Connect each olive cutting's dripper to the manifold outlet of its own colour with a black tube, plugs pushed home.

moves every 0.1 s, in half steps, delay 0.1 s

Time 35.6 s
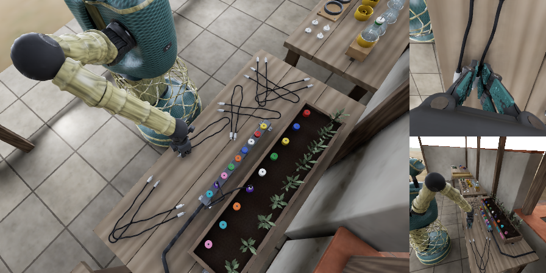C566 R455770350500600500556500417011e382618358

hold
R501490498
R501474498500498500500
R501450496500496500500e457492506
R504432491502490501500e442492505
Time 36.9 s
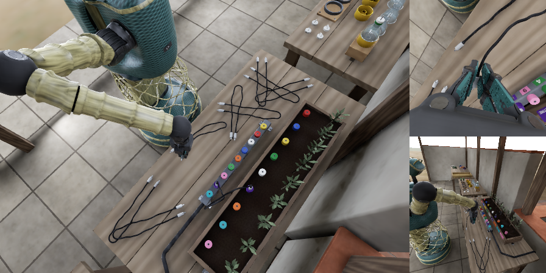C566 R457747341493600504599508488011e358630349

R511478468547454492500e471590445
R514478466557472482500e462604443
R516480467555496468500e442610451
R518482468551518460500e424610462
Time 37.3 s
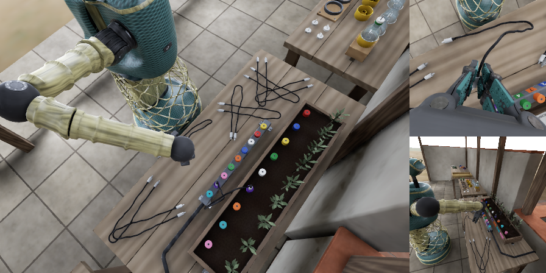C566 R460742334497593537598496518011e350651337

R517484470544536460500e410606478
R518486471537550462500
R517488476533558467500
R515488479534562473500
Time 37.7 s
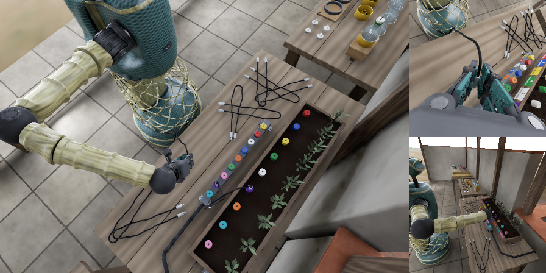C566 R464739327535574557593467485011e331672335

R515490479535562478500
R514492480537562480500
R514492480537564480500
R514492483535562478500
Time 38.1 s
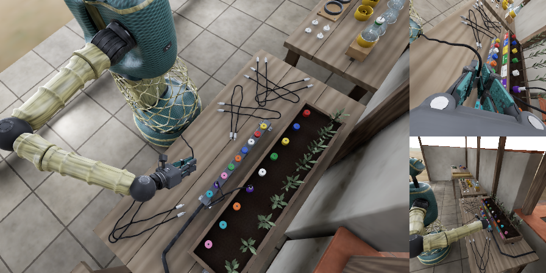C566 R466737322570551549570464438011e313693338

R514494483534560477500e431654532
R514496483532558476500e444642536
R512496484529558474500
R512492484524558473500
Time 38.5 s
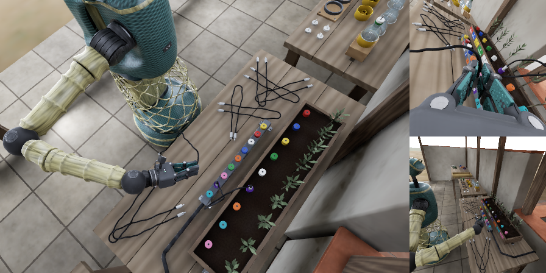C566 R469736318593528523531474408011e301720345

R510492490518546478500
R507496497510526490500
R504498501503512495500
R503498502502508497500
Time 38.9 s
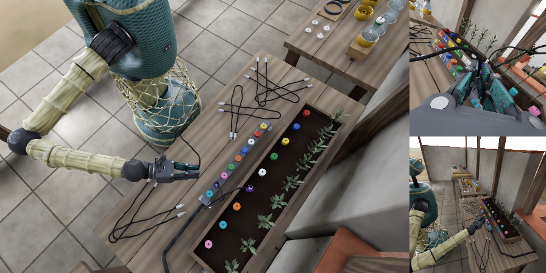C566 R470735315599515499502482402011e298723348

R501498498502508497500
R501500496502508497500
R501500496502506497500
R503500500502506497500
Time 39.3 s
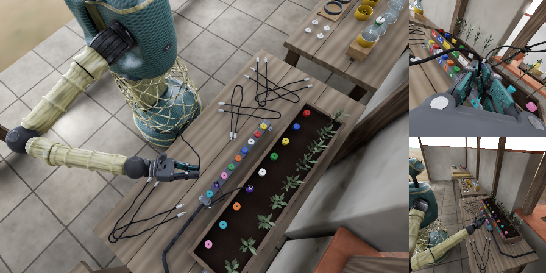C566 R471735315599513493496484401011e297722348

R503496502502508497500
R503498502502508497500
R501498498502506497500
R501498496502506497500
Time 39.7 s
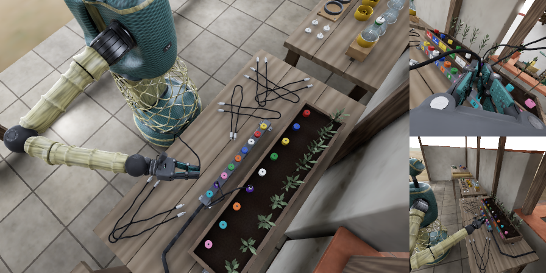C566 R471735315599510489490486402011e297719348

R500498497501508498500
R504500501501508498500
R506500502502508497500
R506498502502508497500
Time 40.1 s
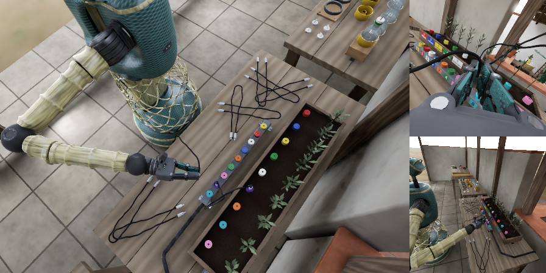C566 R471735314598509484485487402011e298714347

R501498498502508497500
R500500497502508497500
R502500497502510497500
R510498490504526491500
